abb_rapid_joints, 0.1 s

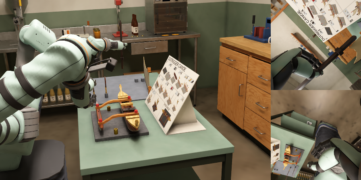R joints 99 130 -57 96 -67 132 -93, 339 -385 382, 34 93 -15, -28 -5 -96, 20, tips 13 23 105, 20 56 106, 5 56 105. L joints 116 100 -76 131 67 -108 34, 533 404 350, 36 93 -10, -93 36 2, 5, tips 12 -30 105, 20 -48 105, 6 -47 106. Torso joints 134. Base. Camera 318 -1127 626, 17 93 -32, 98 -19 -5
T_ROB_R: MoveAbsJ [99.3,130.0,-56.7,96.3,-66.6,132.2,-92.7], vmax, fine, tool0;
T_ROB_R: g_MoveTo 19.9;
T_ROB_R: Set_thumb [12.8,23.0,104.6];
T_ROB_R: Set_index [19.8,55.5,105.5];
T_ROB_R: Set_middle [5.4,55.6,105.4];
T_ROB_L: MoveAbsJ [115.8,100.2,-76.2,131.3,66.8,-108.4,34.3], vmax, fine, tool0;
T_ROB_L: g_MoveTo 4.6;
T_ROB_L: Set_thumb [12.3,-30.3,104.8];
T_ROB_L: Set_index [19.9,-47.6,105.3];
T_ROB_L: Set_middle [5.7,-47.3,105.7];
Set_torso [134.0];
Set_base [0.0,0.0,0.0];

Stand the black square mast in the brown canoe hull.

T_ROB_R: Set_thumb [12.4,23.6,104.2];
T_ROB_R: Set_index [19.8,55.6,105.5];
T_ROB_R: Set_middle [5.7,55.5,106.0];
T_ROB_L: MoveAbsJ [118.3,93.5,-74.6,131.6,73.7,-118.3,39.6], vmax, fine, tool0;
T_ROB_L: g_MoveTo 0.0;
T_ROB_L: Set_thumb [12.7,-41.2,101.5];
T_ROB_L: Set_index [19.0,-43.2,103.4];
T_ROB_L: Set_middle [5.2,-42.0,103.4];
Set_base [0.0,-0.1,0.0];
